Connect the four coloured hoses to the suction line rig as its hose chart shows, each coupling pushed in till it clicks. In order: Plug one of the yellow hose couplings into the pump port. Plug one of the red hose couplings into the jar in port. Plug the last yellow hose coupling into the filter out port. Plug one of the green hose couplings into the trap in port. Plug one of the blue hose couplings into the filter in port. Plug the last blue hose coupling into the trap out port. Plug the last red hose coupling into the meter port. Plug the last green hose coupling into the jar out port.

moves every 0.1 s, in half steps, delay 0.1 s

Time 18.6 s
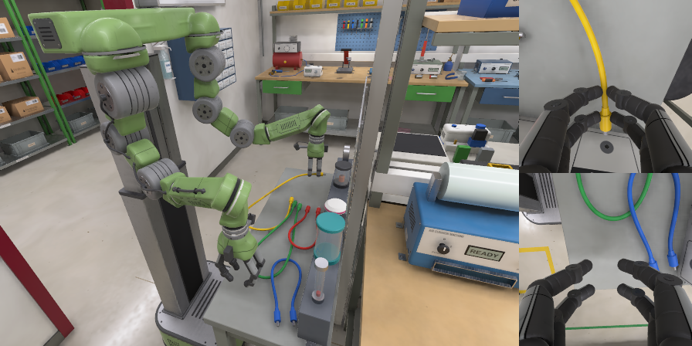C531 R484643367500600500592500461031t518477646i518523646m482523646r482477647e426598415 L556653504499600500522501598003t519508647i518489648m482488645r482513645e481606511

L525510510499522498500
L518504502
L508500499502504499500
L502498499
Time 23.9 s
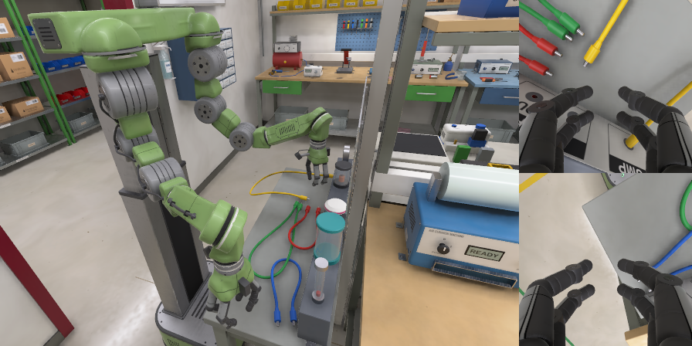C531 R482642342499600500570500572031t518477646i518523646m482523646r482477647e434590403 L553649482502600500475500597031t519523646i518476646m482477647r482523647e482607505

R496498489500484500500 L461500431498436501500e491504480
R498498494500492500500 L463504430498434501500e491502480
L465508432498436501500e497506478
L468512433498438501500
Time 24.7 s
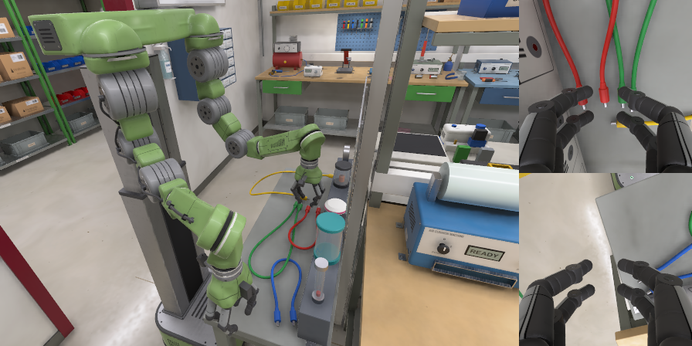C531 R481642340500600500561500579031t518477646i518523646m482523646r482477647e435590400 L540653453500600501409500542031t519523646i518476646m482477647r482523647e479611496

L492510482498484501500
L494506494500492500500
hold
hold
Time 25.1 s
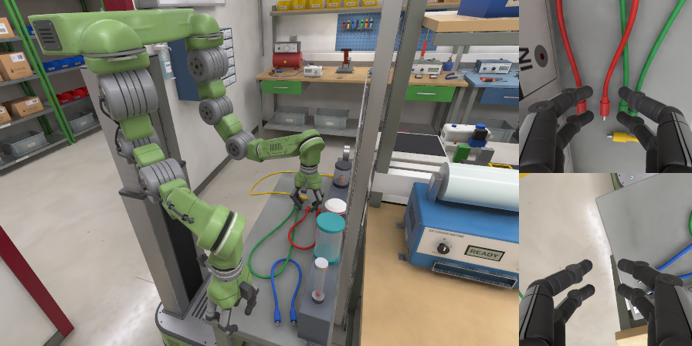C531 R481642340500600500561500579031t518477646i518523646m482523646r482477647e435590400 L539655450500600501406500535031t519523646i518476646m482477647r482523647e479612495

L499498503
L501500502t500498500i500502500m500503500r500497500
L503510501497500499500t500497500i500505499m500506499r500494499
L503522503t500486495i500520493m500520493r500480493
L503532503t500498500i500502500m500503500r500497500
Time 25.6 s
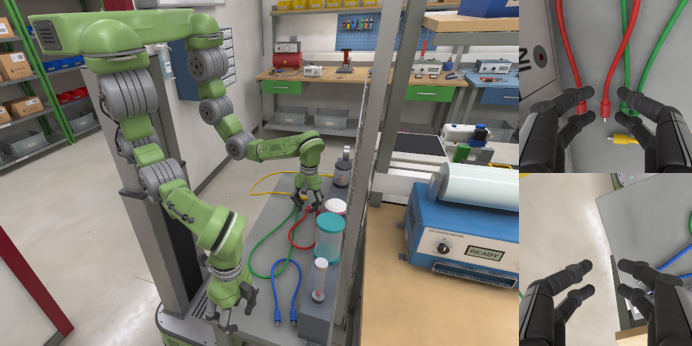C531 R481642340500600500561500579031t518477646i518523646m482523646r482477647e435590400 L540657450500600500406500535024t519520646i518480646m482481646r482519646e479612495

L503536503498500501500t500503501i500496502m500495502r500505502
L501530502
L499520503
hold
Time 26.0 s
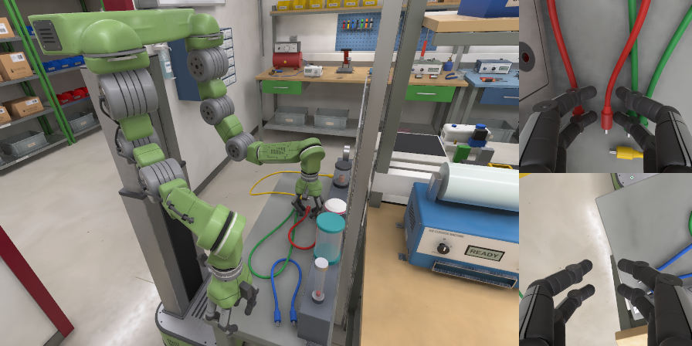C531 R481642340500600500561500579031t518477646i518523646m482523646r482477647e435590400 L540663450500600499406500535024t519520646i518480646m482481646r482518646e479614496

Lm500498500r500503500
hold
Lm500498500
Lm500498500r500503501
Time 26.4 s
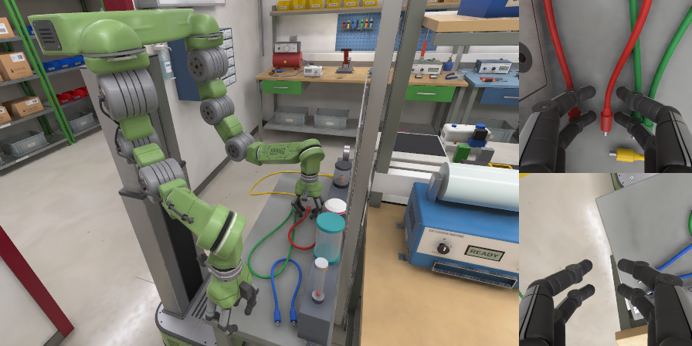C531 R481642340500600500561500579031t518477646i518523646m482523646r482477647e435590400 L540664450500600499406500535024t519520646i518480646m482480646r482520646e479614496

hold
Lm500498501
Lt500496500i500505500m500504500r500497500
Lr500496500
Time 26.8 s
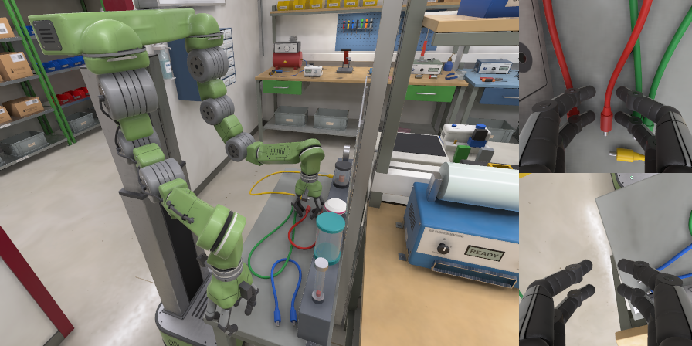C531 R481642340500600500561500579031t518477646i518523646m482523646r482477647e435590400 L540664450500600499406500535024t519520646i518480646m482479646r482520646e479614496

Lt500496500i500505500m500505500
Lt500496500i500505500m500504500r500496500
Lt500496500i500505500m500504500r500496500
Lt500496500i500505500m500504500r500496500
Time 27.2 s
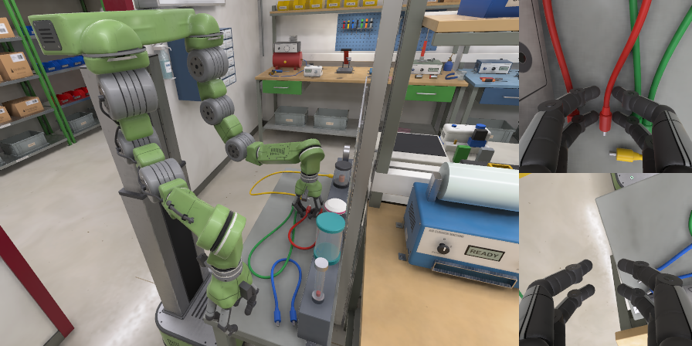C531 R481642340500600500561500579031t518477646i518523646m482523646r482477647e435590400 L540664450500600499406500535012t519515646i518486647m482484646r482516646e479614496

Lt500496500i500505500m500499500r500499500
Lt500496500i500505500m500499500r500501500
L499502503t500495500i500505500
Lt500495500i500506500
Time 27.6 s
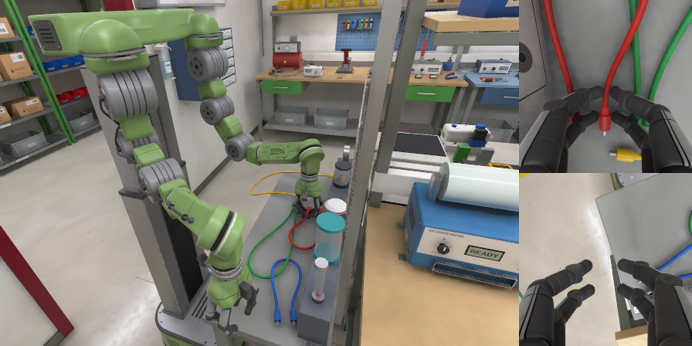C531 R481642340500600500561500579031t518477646i518523646m482523646r482477647e435590400 L540663450500600499406500535005t519511647i518490647m482484647r482516647e479614496

Lt500494499i500507499
Lt500491496i500512495m500510497r500490497
Lt499475486i500534479m500532483r500468483
Lt499463474i500548459m500546466r500453466
